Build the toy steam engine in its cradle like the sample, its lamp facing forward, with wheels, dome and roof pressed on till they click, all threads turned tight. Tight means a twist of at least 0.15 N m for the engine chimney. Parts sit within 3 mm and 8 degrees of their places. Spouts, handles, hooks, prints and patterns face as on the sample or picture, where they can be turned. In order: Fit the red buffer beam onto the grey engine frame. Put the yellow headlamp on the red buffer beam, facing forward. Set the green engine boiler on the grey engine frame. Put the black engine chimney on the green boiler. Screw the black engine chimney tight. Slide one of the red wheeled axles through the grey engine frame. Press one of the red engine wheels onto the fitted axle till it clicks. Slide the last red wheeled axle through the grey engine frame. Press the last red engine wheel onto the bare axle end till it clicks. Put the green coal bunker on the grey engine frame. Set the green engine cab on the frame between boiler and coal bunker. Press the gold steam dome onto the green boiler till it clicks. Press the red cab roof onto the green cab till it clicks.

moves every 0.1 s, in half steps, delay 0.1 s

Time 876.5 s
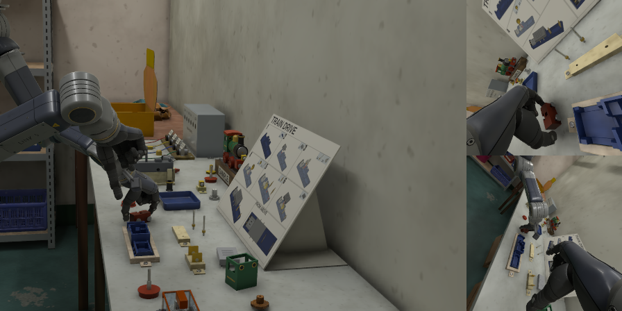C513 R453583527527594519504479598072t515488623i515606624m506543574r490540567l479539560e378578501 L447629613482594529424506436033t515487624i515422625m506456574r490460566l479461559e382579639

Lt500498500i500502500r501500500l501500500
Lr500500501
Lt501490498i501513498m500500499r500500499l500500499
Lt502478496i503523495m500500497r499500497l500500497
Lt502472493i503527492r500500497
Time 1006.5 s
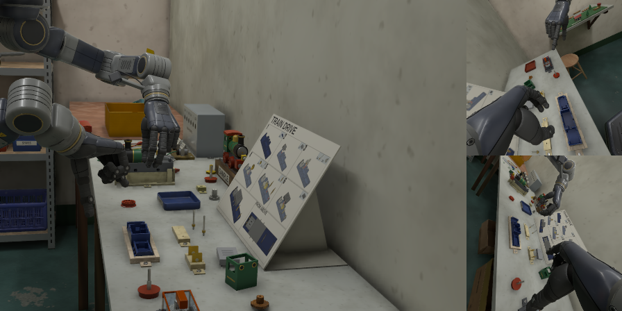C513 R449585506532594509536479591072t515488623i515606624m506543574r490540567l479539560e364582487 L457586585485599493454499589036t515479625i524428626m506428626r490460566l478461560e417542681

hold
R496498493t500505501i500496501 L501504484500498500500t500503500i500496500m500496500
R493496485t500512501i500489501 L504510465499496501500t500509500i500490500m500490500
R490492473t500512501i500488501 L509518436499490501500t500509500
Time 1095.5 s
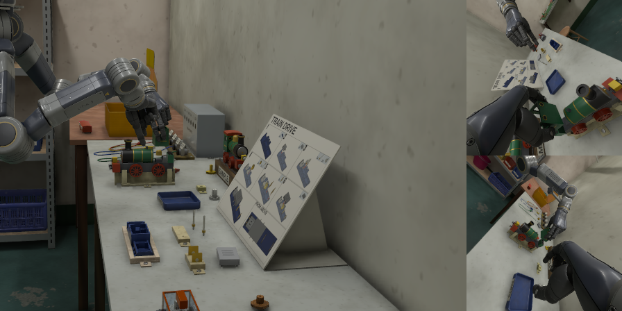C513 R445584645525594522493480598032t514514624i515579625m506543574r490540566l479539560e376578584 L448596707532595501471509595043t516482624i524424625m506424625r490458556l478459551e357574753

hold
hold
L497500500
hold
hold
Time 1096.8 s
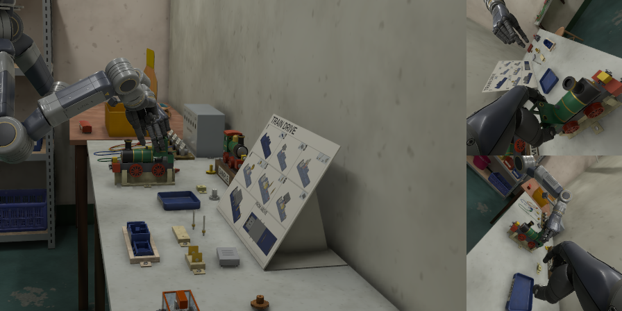C513 R444584645525594522493480598032t514514624i515579625m506543574r490540566l479539560e376578584 L447604708533595502474507596043t516482624i523424625m506424625r490457556l478459551e355576752

L497510500
L499510501
L499510501
L497510500
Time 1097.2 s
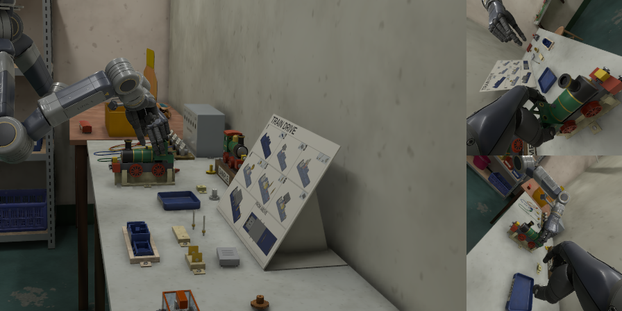C513 R444584645525594522493480598032t514514624i515579625m506543574r490540566l479539560e376578584 L447607708533595502474507596043t516482624i523424625m506424625r490457556l478459551e355577751

L497510500500500497500
L497510500
L494512500501498496500
L494514500503496494500
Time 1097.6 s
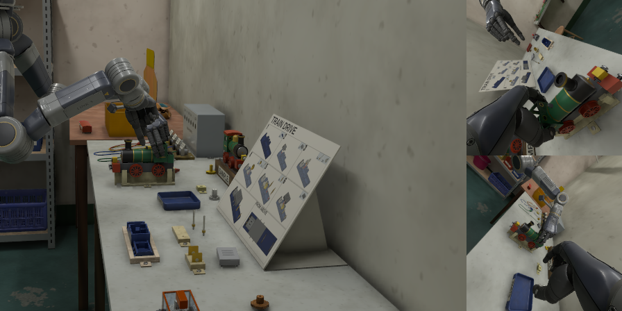C513 R444584645525594522493480598032t514514624i515579625m506543574r490540566l479539560e376578584 L447609708534594502473508596042t516482624i523424625m506424625r490457556l478459551e354578751

L494514500504496493500
L493516499503496491500
L493520499501496493500
L493522499501496496500
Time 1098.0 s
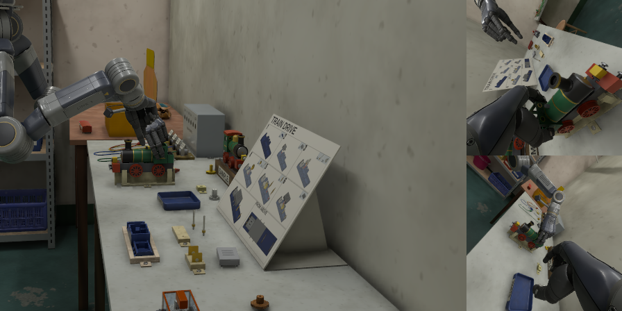C513 R444584645525594522493479598032t514514624i515579625m506543574r490540566l479539560e376578584 L447610707541591505471508595042t513482624i523425625m506424625r490457556l478459551e350580749

L494522500
L496522499501500501500
hold
hold
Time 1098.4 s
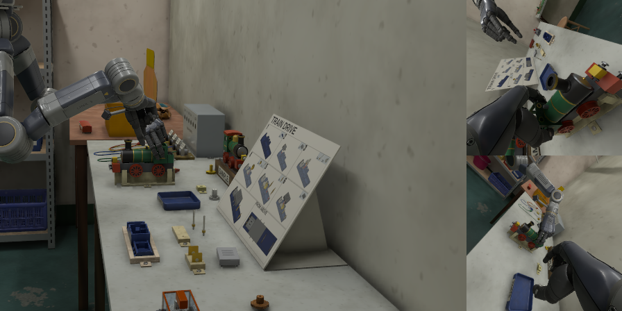C513 R444584645525594522493480598032t514514624i515579625m506543574r490540566l479539560e376578584 L447610707543590506469508595042t512482624i523425625m506424625r490457556l478459551e347582748

L497510500501500501500t504473493i499512498m500513497
L497500500500500500500t501491499i500504500m500504499e500498506
L497498500t500501500i500499500m500499500
L497496500t500502500i500498500m500498500
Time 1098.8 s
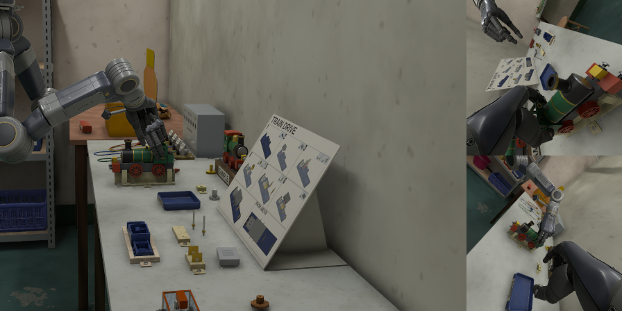C513 R445584645525595522493480598032t514514624i515579625m506543574r490540566l479539560e376578584 L447610707543590506469508595044t512483624i523424625m506423625r490457556l478459551e347581749

L497482500t500503500i500497500m500497500
L499462501500498500500t500503500i500496500m500496500
L497440506500492500500t501508500i500493500m500494500r500501502l500501501
L496430516500482503500t502506500i500495500m500496500r500502506l500502505
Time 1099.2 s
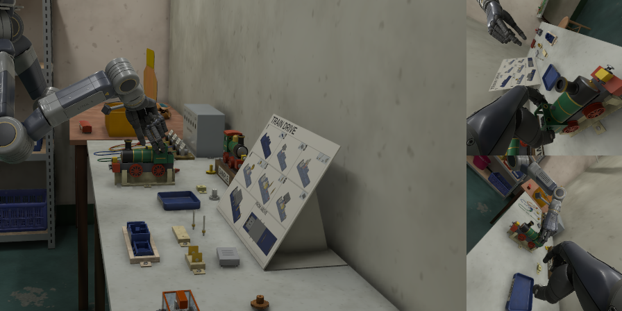C513 R444584645525594522493480598032t514514624i515579625m506543574r490540566l479539560e376578584 L447604708543590506468508594052t512486624i523420625m506419625r490457556l478459551e348581750

L492450545497464509500t502503500r500501504l500501504
L490476577495450511500
L489496595495446511500r500500502l501500502
L488506599495446511500
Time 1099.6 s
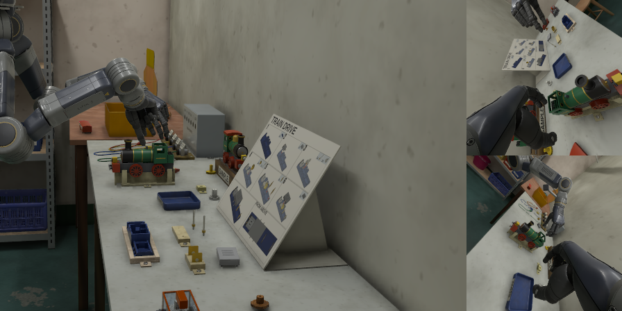C513 R444584645525594522493479598032t514514624i515579625m506543574r490540566l479539560e376578584 L445595720533593516441508580060t514491624i523416625m506416625r490459561l478460555e348580751

L488512602493448510500
L488514605492448509500r500500502l500500502e480502506
L486516604492450509500r500500502
L486518604493450507500r500500502l500500502
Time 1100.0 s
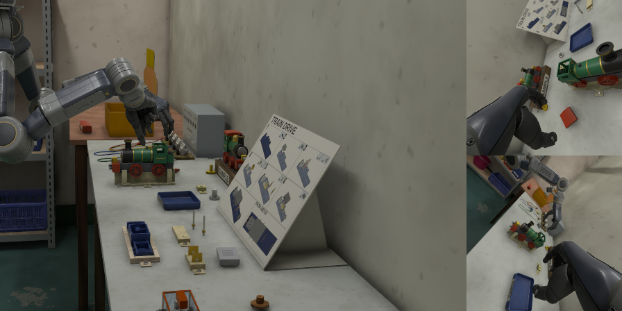C513 R444584645525594522493479598032t514514624i515579625m506543574r490540566l479539560e376578584 L443598743518596520414506550060t514491624i523416625m506416625r490459564l479460558e343582751

L486522606492450506500
L486522606490450504500r500501501
L488524605490450504500r500501501
L486526604490450502500
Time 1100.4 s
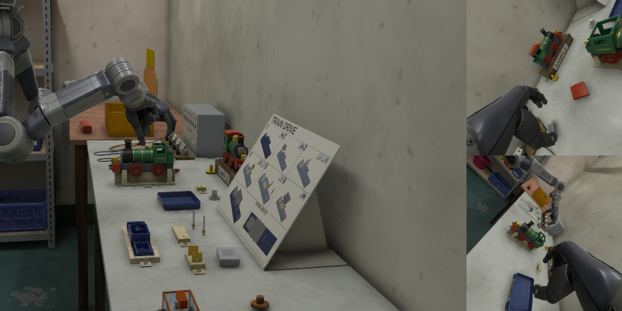C513 R444584645525594522493480598032t514514624i515579625m506543574r490540566l479539560e376578584 L440603767506598517401504513060t514491624i523416625m506416625r490459565l478461559e341582752

L486528604490450502500
L485530602490450502500
L485532602490450499500
L486536598489450497500e510486521
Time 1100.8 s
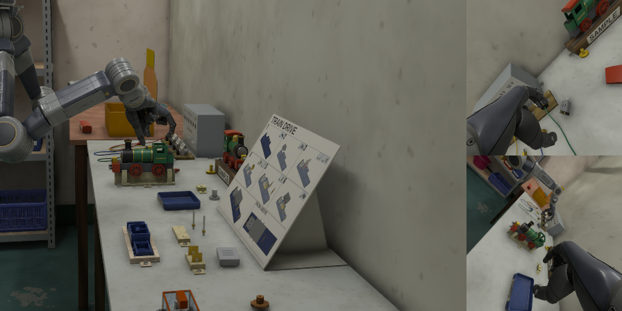C513 R444584645525594522493480598032t514514624i515579625m506543574r490540566l479539560e376578584 L438611790499600510403501474060t514491624i523416625m506416625r490460566l478460559e342580754

L488538588490450496500
L487540574493454496500
L492532545494466497500
L496522521497478497500
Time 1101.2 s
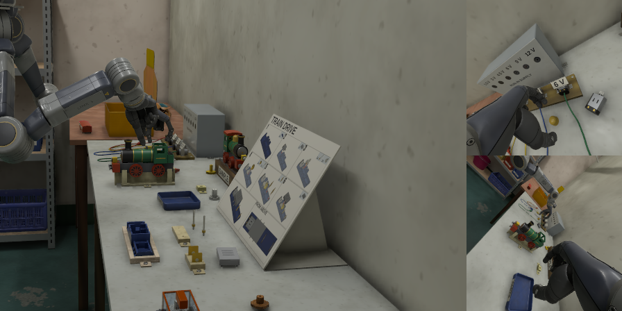C513 R444584645525594521493480598032t514514624i515579625m506543574r490540566l479539560e376578584 L436619808499600501419500442060t514491624i523416625m506416625r490460566l478460559e345578758

L497510506
L496504499500498500500
hold
L499498499
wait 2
L500498497
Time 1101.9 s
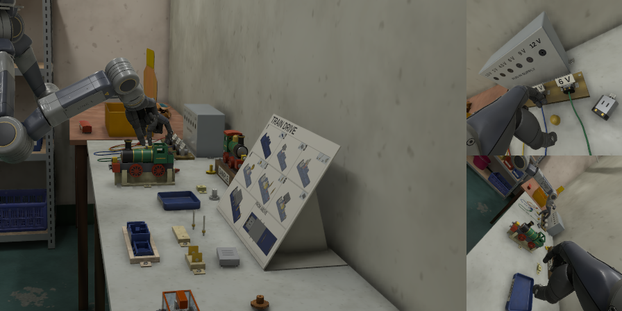C513 R444584645525594521493480598032t514514624i515579625m506543574r490540566l479539560e376578584 L435622810500600500423500436060t514491624i523416625m506416625r490460566l478460559e346577757

L500496497
hold
hold
hold
L499508499t501491500i501509501m500508500
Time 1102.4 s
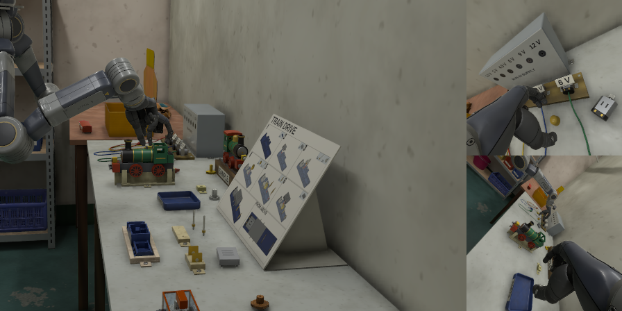C513 R444584645525594521493480598032t514514624i515579625m506543574r490540566l479539560e376578584 L436621809500600500423500436060t514491624i523416625m506416625r490460566l478460559e346577757

L499518499t501496500i500502501m500501500
L499532499500498500500t501485499i500507500m500506499r500500498l500500499
L497540500t500496500i500505500m500505500r500500501l500501500
L497532500t500497500m500505500r500500501
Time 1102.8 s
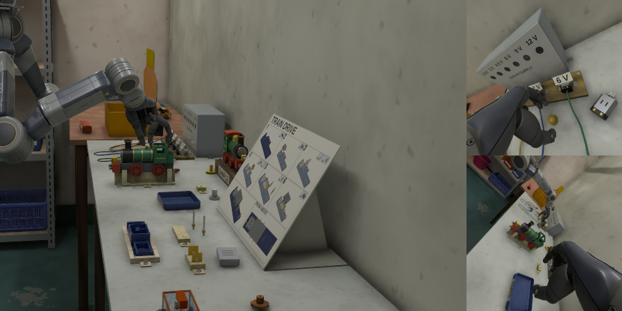C513 R444584645525594522493480598032t514514624i515579625m506543574r490540566l479539560e376578584 L436624809500600500423500436050t515485624i524421626m506419625r490460566l478460559e346578757

L499520499t500499500i500504500m500504500
Lt500495499i500503499l501500500
Lt501481496i499510498m500509498r500500497l501499498
L497498500t500497500i500503500m500502500r500500499l501500500
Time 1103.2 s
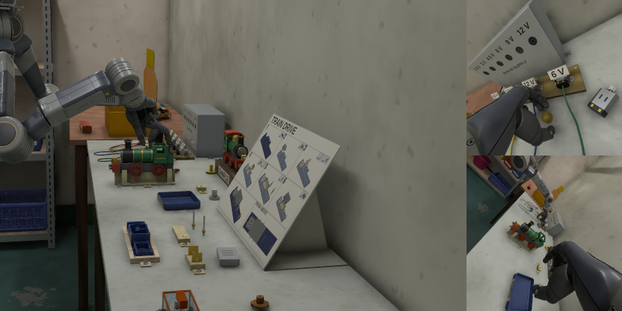C513 R444584645525594521493480598032t514514624i515579625m506543574r490540566l479539560e376578584 L436631809500600500423500436037t515478624i524428625m506426625r490460566l478461559e346578756

Lt501489498i499506499m500507499r500500498l500500499
Lt499510502i501495501m500497501r500500502l500500502
Ll500500501
Lt499502502i501505501m500505501
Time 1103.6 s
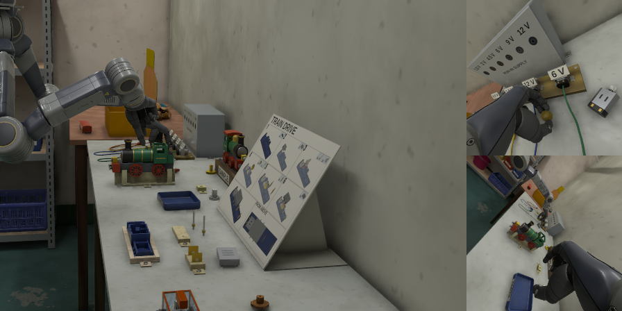C513 R444584645525594522493480598032t514514624i515579625m506543574r490540566l479539560e376578584 L436631809500600500423500436021t516468622i523434624m506432624r490460565l479461558e346578756

Lt500492501i500511501m500511501
Lt500492500i500508500m500508500
Lt500493499i499503499m500502499r500500499
Lt501490497i499503498m500503498r500500497l500500498
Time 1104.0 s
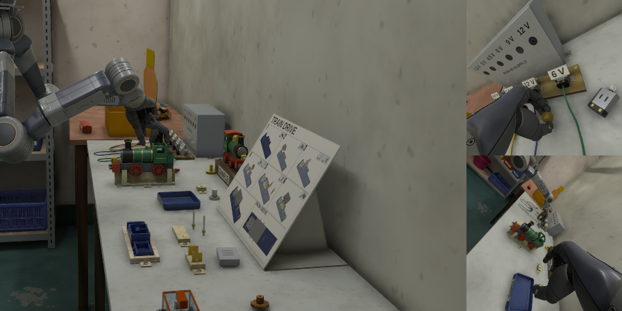C513 R444584645525594522493480598032t514514624i515579625m506543574r490540566l479539560e376578584 L436631809500600500423500436018t515470625i524437626m506437626r490460566l479461559e346578756

Lt501488497i499505498m500505498l501500497
L497492497i499506498m500505498r500500497
L493478496500502500500m500506498r500500497l501499497
L481464482500514500500r500500497
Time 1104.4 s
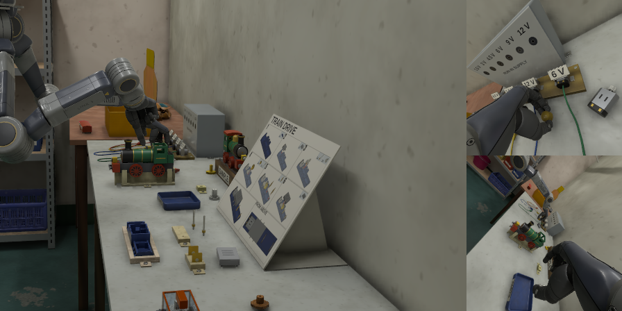C513 R444584645525594521493480598032t514514624i515579625m506543574r490540566l479539560e376578584 L436630809500600500423500436016t515468624i524437625m506437625r490460563l479461557e346578756

L465456455500530500500t501490497m500505498r500500497l500500498
L460454429500542500500r500500497l500500498
L467454413500548500500
L477456403500550500500r500499497l500499498
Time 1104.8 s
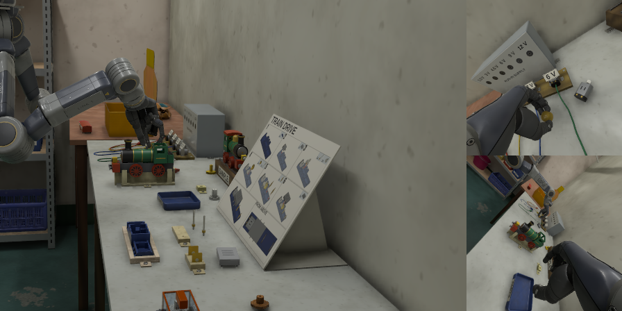C513 R444584645525595521493480598032t514514624i515579625m506543574r490540566l479539560e376578584 L429622800500600500412500452015t515468624i524438625m506437625r490460560l479460554e338583752

L484460398499550501500e476510485
L488462397499550501500
L491464397497550500500r499499499l500499499
L495466395497550500500
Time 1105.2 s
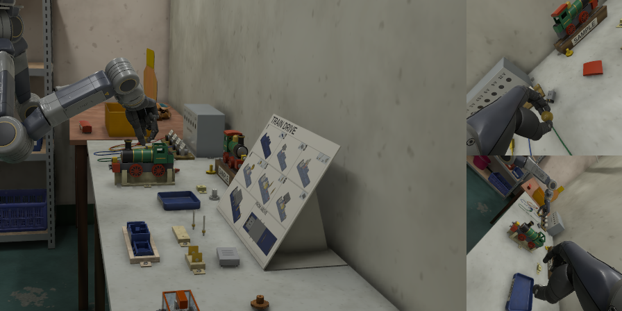C513 R444584645525594522493480598032t514514624i515579625m506543574r490540566l479539560e376578584 L426613782500600501401500483015t515468624i524438625m506437625r491459557l479460552e332586748

L498466393499550501500
L501468392499552501500r500498499
L504468395499552501500
L505470397500550500500
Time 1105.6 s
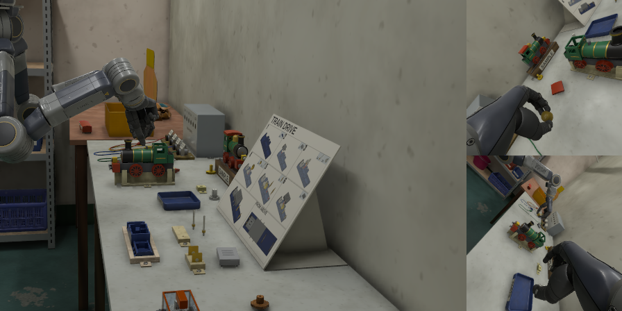C513 R444584645525594522493480598032t514514624i515579625m506543574r490540566l479539560e376578584 L424605755500600501404500526015t515468624i524438625m506437625r490458556l478459551e333586746

L508472397500550500500e530486521
L511474397499550501500
L514478399499552501500
L519480402497552500500
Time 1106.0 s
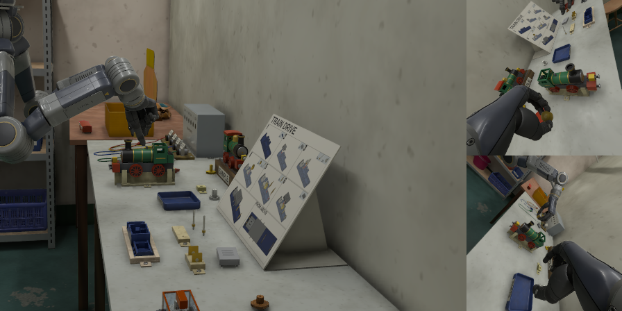C513 R444584645525594522493480598032t514514624i515579625m506543574r490540566l479539560e376578584 L426599732500600501421499561015t515468624i524438625m506437625r490457556l478459551e340583750

L525484405499554499500
L532492415499554499500
L540500430499552499500
L539506454499540499500
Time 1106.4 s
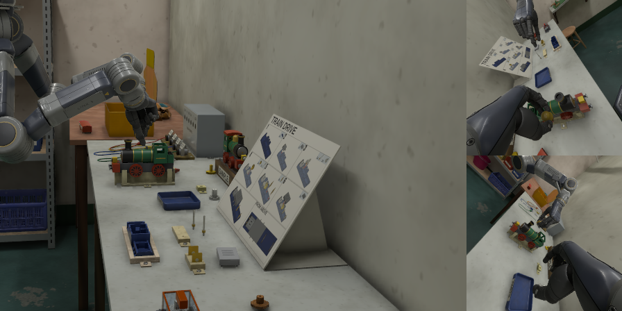C513 R444584645525594521493480598032t514514624i515579625m506543574r490540566l479539560e376578584 L431596713500600501448499586015t515468624i524438625m506437625r490457556l478459551e355576752

L529510481499524499500
L516508498499512499500
hold
hold
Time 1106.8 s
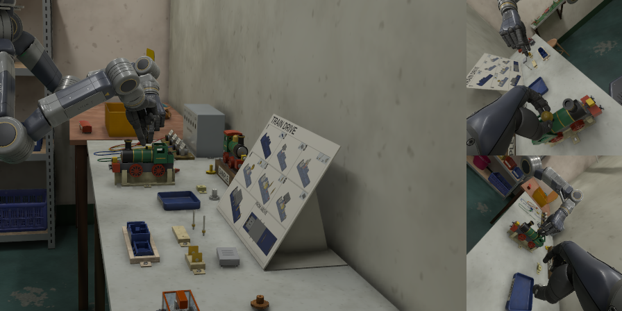C513 R445584645525594522493480598032t514514624i515579625m506543574r490540566l479539560e376578584 L439598705500600500473500596015t515468624i524438625m506437625r490457556l478459551e365570751

hold
hold
hold
hold
L496502501
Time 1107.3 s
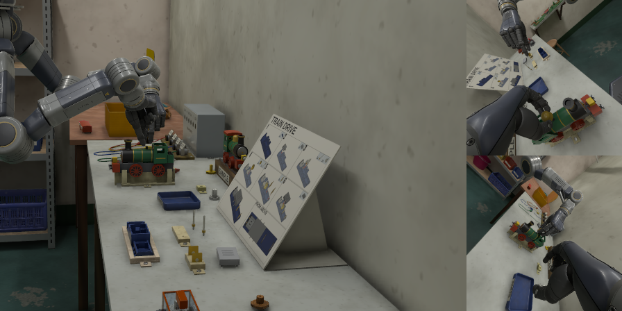C513 R445584645525594522493479598032t514514624i515579625m506543574r490540566l479539560e376578584 L439598705501600500473500596015t515468624i524438625m506437625r490457556l478459551e365570751

hold
hold
hold
L497502503501500501500t501481493i499509497m499509496r500500501
L497506503503500500500t503471487i498514495m499514494
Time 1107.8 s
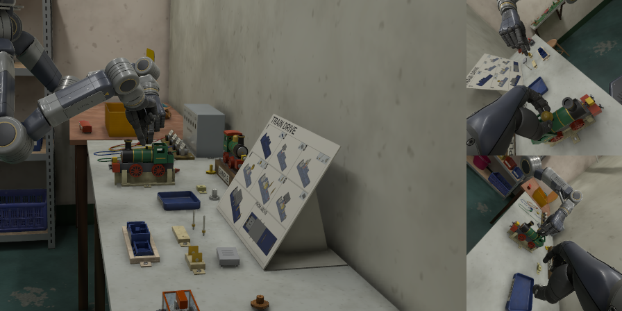C513 R444584645525594522493480598032t514514624i515579625m506543574r490540566l479539560e376578584 L438598705500600500473500596015t515468624i524438625m506437625r490457556l478459551e364570751

L497510503t503469485i498516494m499515493
L497510503t503470486i497516494r500500499
L497508500m500516493
L497508500t503471487
